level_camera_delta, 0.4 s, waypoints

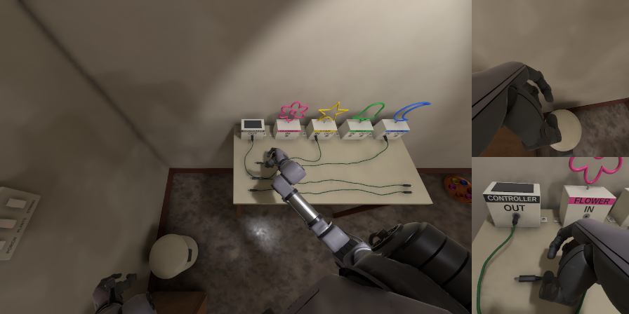R 156 788 367, -46 87 15, 39 5 92, 10, tips 16 29 108, 22 64 110, 5 43 74, -11 40 66, -27 38 60. L -365 694 -100, 10 89 44, 97 -20 17, 10, tips 15 -29 108, 22 -64 109, 5 -44 74, -11 -40 66, -27 -37 59. Base. Head -34 64. Camera 832, 0 90 44, 100 0 0

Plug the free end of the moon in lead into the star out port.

R481540500500500500501t500499500i500500500m500500500r500501499l500500499 L500500500500500500499t500500500i500500500m500500500r500500500l500500500 B500500500
